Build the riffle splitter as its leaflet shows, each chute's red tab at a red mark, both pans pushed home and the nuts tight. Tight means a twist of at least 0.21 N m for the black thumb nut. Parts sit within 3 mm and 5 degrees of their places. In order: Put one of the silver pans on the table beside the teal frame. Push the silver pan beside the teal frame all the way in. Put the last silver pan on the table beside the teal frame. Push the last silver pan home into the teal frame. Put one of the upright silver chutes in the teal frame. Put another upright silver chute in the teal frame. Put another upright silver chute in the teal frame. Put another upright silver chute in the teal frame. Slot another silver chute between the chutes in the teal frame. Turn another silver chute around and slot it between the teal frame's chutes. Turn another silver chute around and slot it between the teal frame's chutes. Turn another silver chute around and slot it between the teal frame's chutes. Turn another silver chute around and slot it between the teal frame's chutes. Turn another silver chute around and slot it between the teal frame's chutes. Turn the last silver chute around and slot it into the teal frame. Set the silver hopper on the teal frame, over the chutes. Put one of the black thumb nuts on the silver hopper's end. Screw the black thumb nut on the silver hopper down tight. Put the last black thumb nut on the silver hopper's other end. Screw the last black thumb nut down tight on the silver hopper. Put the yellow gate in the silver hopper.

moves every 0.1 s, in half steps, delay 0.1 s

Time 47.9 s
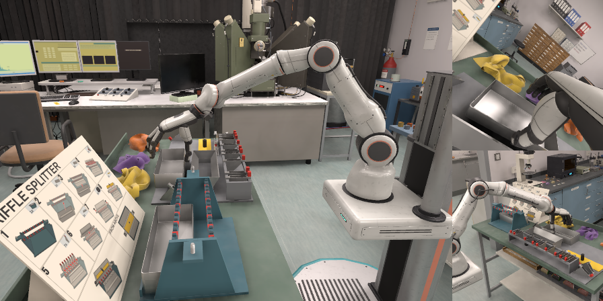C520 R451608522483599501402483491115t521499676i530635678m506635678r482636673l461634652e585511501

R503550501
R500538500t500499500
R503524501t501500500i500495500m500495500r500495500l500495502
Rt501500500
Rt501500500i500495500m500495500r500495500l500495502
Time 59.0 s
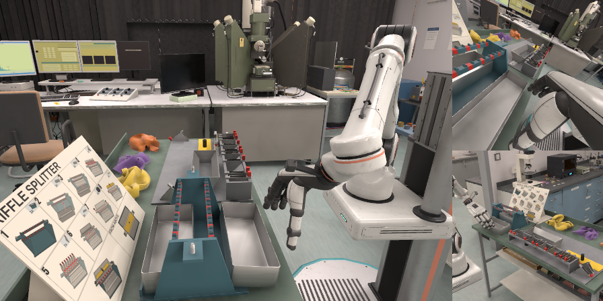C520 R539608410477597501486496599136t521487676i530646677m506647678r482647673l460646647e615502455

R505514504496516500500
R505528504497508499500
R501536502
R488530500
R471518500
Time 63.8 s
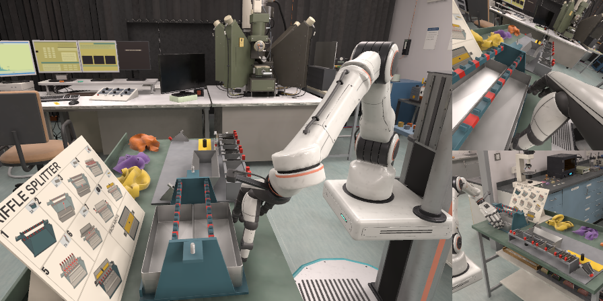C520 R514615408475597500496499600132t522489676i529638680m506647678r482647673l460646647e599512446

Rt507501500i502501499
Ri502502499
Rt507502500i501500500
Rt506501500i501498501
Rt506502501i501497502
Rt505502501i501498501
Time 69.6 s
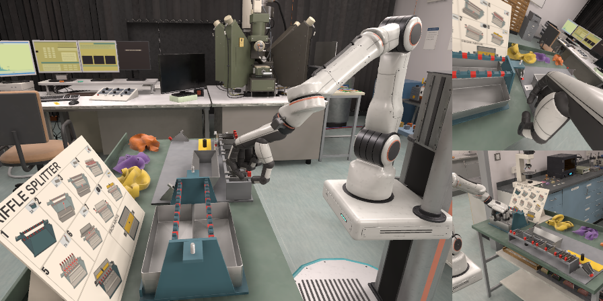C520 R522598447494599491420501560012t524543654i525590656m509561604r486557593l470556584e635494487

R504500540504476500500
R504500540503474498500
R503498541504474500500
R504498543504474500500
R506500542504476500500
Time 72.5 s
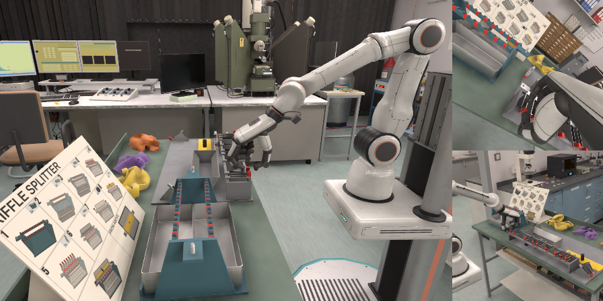C520 R525604478500600501400500494013t525542655i525591656m509562605r486557594l470556585e651496487

R503524501
R501514502
hold
hold
Rt500504500i500497500
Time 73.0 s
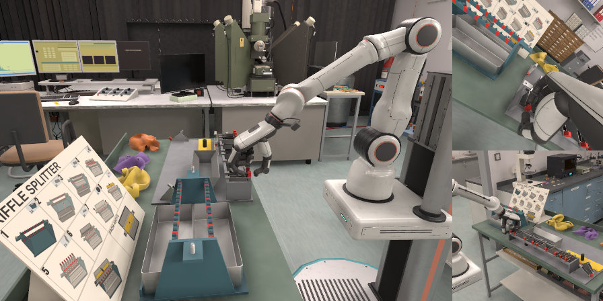C520 R526609478501600501400501494013t525542655i525591656m509562605r486557594l470556585e649495487

Rt500506500i501495500
hold
Ri501495500
Rt500502500i500495500
Ri500495500
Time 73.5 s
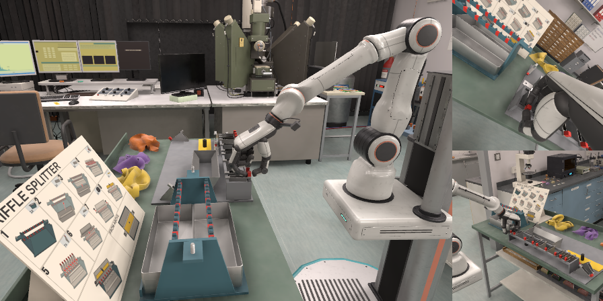C520 R526609478501600501400501494004t525548655i526586657m509562605r486557594l470556585e649495487

Rt500503500i500495500
Rt500504500i501495500
Rt500504500i501495500
Rt500501498i500498498r500500499
Rt500504497i500495497m500500497r500500496l500500497
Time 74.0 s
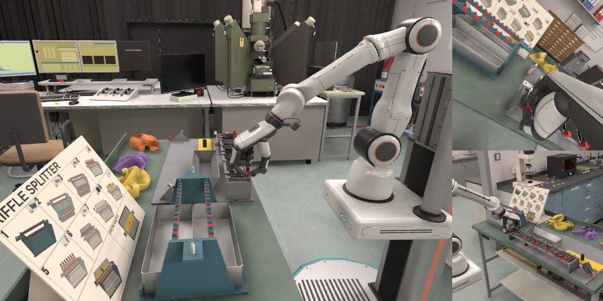C520 R526609478501600501400501494000t525551656i526580658m509562605r486557594l470556585e649495487

Rt501507496i501492495m500499495l501500496
Rt501508497m500500495r500500496l501501496
Rt501509496i502492496m500500495r500500496l501501496
Rm500500496r500500496
Rm500500496r500501496l501501497
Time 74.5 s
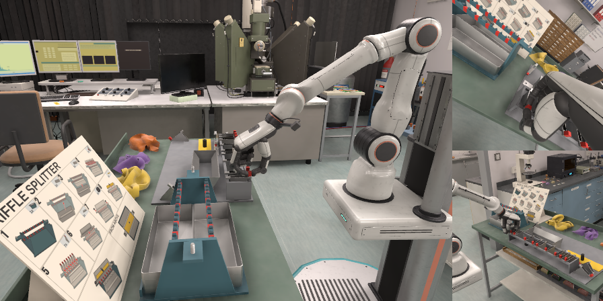C520 R526609478501600501400501494000t525551654i526579656m509562598r486557588l470557579e649495487

Rt501508497m500500496r500501496l500501497
R501498502m500500496r499501496l500501497
R500482500m500500496r499501496l500501497
R500464500
R500440500m500501497r500502498l500501498
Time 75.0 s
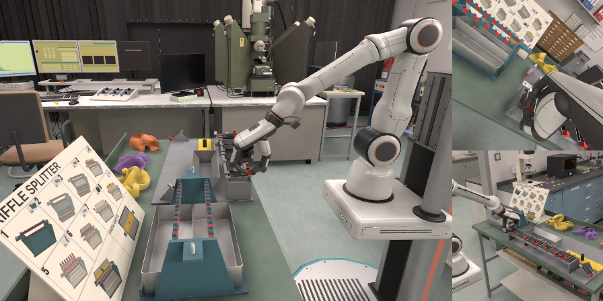C520 R526606478501600501400501494000t525552654i527580656m509562592r486559581l469558574e650496487

R498424497
R493418478m500502498r500502498
R488422455500498500500
R483428437
R479434423
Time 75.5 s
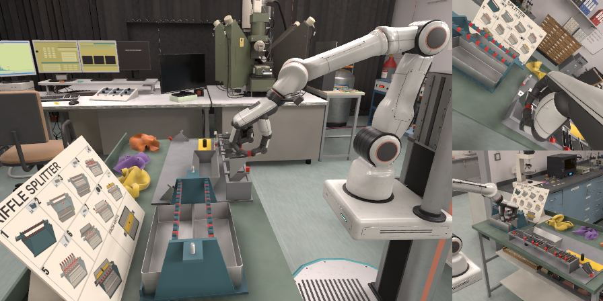C520 R524587472500600501400500494000t525552654i527580656m509564589r486561579l469559572e656497488

R476446411498500501500
R475458406499498503500
R476468404499498503500
R474476400498498504500
R472484399
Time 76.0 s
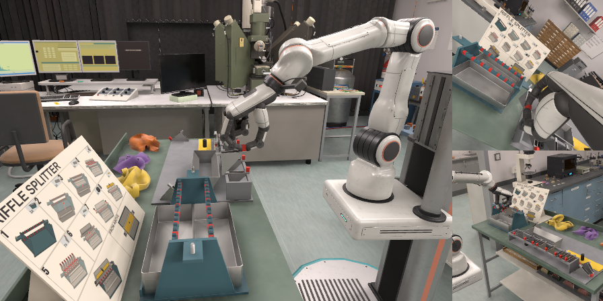C520 R517575447499600502400499493000t525552654i527580656m509564589r486561579l469559572e647495491

R472488399497498502500
R472490399498498504500
R475494402498498504500
R475494399496498505500
R475494399
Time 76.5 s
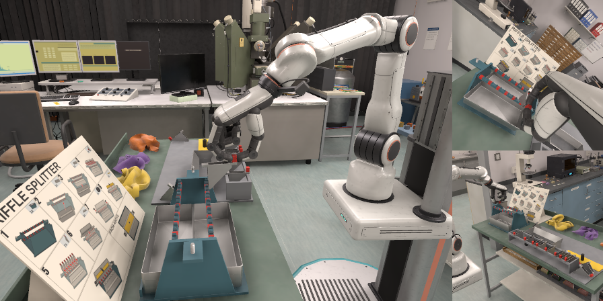C520 R509572419497600502400497492000t525552654i527580656m509564589r486561579l469559572e630494484

R474492400498498504500
R474492400498498504500
R475494402
R474494405496498505500
R477496413
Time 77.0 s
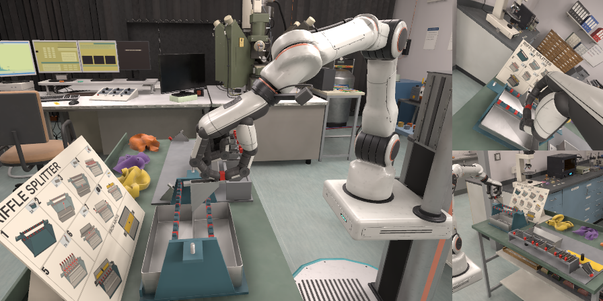C520 R501571390494600502401495491000t525552654i527580656m509564589r486561579l469559572e615498469

R482498424
R487510451498500504500
R495520482
R499514498
hold
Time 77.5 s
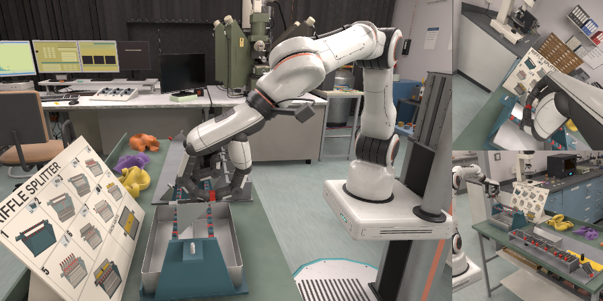C520 R497574376492600501401492491000t525552654i527580656m509564589r486561579l469559572e607504458

hold
hold
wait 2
R502496503
R503494505
Rt503508497
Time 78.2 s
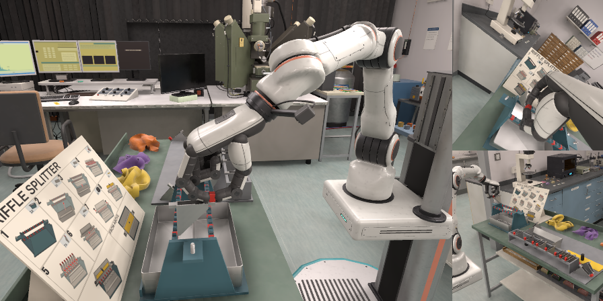C520 R497574376492600500401492491000t525552654i527580656m509564589r486561579l469559572e607504458

hold
R501498502
hold
R506500501502504499500
R507500500502510499500
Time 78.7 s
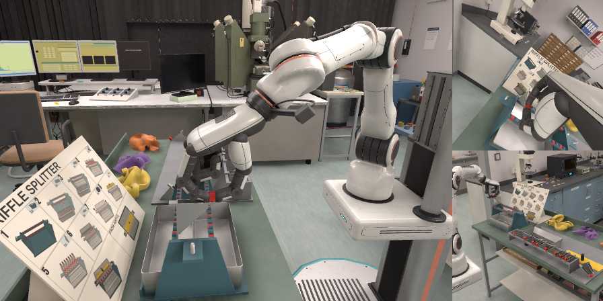C520 R497574376492600501401492491000t526552654i527580656m509564589r486561579l469559572e607503458

R507502500502510499500
R506502501502508499500
R503506501
R501512502
R500522504
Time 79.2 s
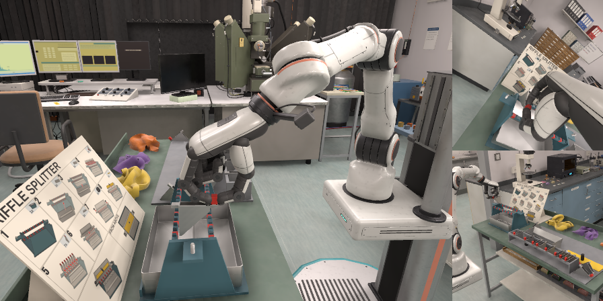C520 R498575376493600502400493498000t526552654i527580656m509564589r486561579l469559572e606505456

R499530503
R499542503
R499550503
R497542502
R496528500
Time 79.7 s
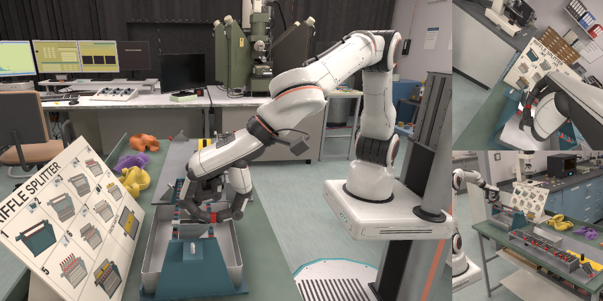C520 R497587376494600503400494498000t526552654i527580656m509564589r486561579l469559572e605505455

R498520501
R499516503
R501512502
R501510502
R501506502
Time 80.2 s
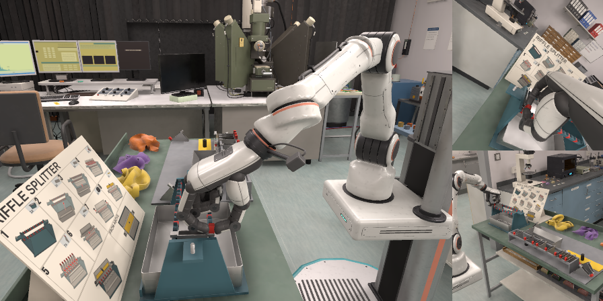C520 R496592376493600502400493498000t526552654i527579656m509564589r486561579l469559572e604506454

hold
hold
Rt501506498i500493497
Rt500502499i500498499
Rt500499500i500501500
Rt501499500i501501500
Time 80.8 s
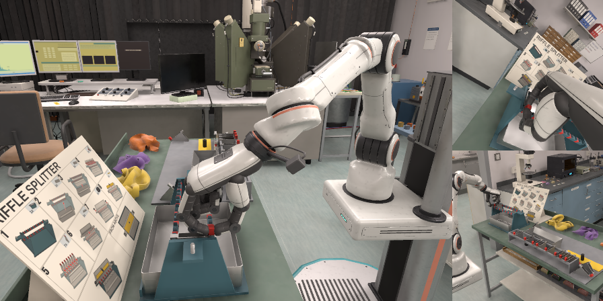C520 R496593376493600502400493498000t525551654i526580657m509564589r486561579l469559572e604507454

Rt501498500i501502500
Rt500498500i500502500
Rt500494501i499507500m500499503r500499502l500499502
Rt499494500i498508499m500499508
Rm500497510r500497508l501497507
Ri499502500m500499510r500498506l501498505
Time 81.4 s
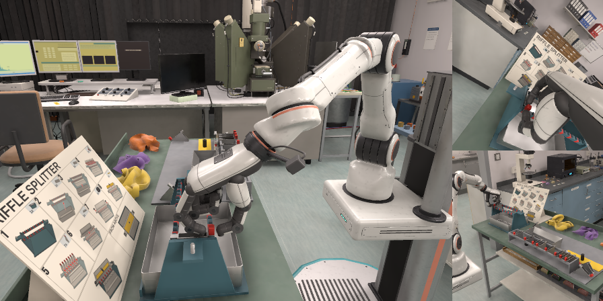C520 R496593376493600502400493498009t525545655i526588657m509563593r486560581l469558574e603507454

Rm500500508l501497505
Rm500500503r500500503l501498504
R502494503m500501503
R504482502r500500503l501500502
R505468508t500499500i500501500r500500503l500501502
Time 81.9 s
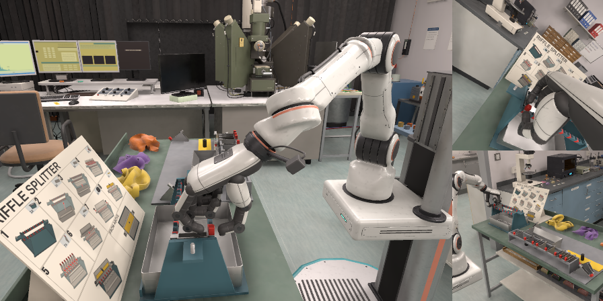C520 R496593376493600502400493498012t524543654i525590657m509561604r486558589l470554582e604507454

R511472531r500500503
R516484561499500498500r500500503l500501502
R523500587
R526504602499498498500
R527506609498498497500
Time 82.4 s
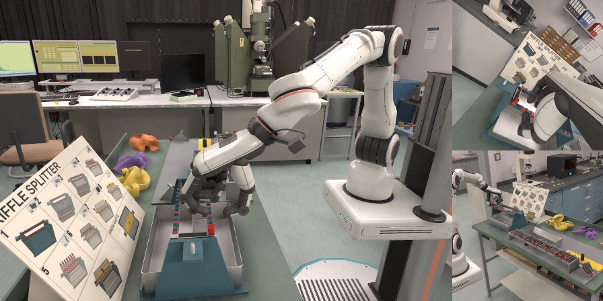C520 R499588387494600502400494498013t524542654i525591657m509562605r486558594l470555585e609501462

R526506607
R529508610501500497500
R526508607
R527508611502500496500
R527508609
